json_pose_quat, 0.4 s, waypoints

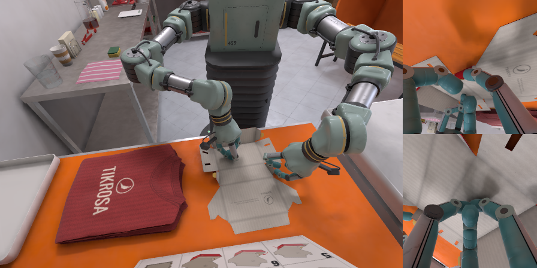R 547 -23 16, 20 27 -94, -92 -28 -27, 6, tips 0 -6 142, 7 4 145, 17 -9 108. L 604 112 28, -17 -32 -93, 94 25 -25, 12, tips 0 -3 145, 17 -9 108, -17 -10 108. Base. Camera 943 -43 571, -66 -14 -74, -12 99 -8
{"right": {"position": [0.547, -0.023, 0.016], "rotation": [0.169, -0.800, 0.576, -0.003], "gripper": 0.006, "thumb": [0.000, -0.006, 0.142], "index": [0.007, 0.004, 0.145], "middle": [0.017, -0.009, 0.108]}, "left": {"position": [0.604, 0.112, 0.028], "rotation": [0.029, 0.587, 0.789, -0.181], "gripper": 0.012, "thumb": [0.000, -0.003, 0.145], "index": [0.017, -0.009, 0.108], "middle": [-0.017, -0.010, 0.108]}, "base": [0.000, 0.000, 0.000]}

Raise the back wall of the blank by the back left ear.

{"right": {"position": [0.546, -0.022, 0.006], "rotation": [0.167, -0.800, 0.577, -0.002], "gripper": 0.014, "thumb": [0.000, -0.004, 0.142], "index": [0.019, 0.011, 0.151]}, "left": {"position": [0.605, 0.111, 0.026], "rotation": [-0.007, 0.553, 0.795, -0.250], "gripper": 0.010, "thumb": [0.000, 0.000, 0.147], "middle": [-0.016, -0.009, 0.109]}}
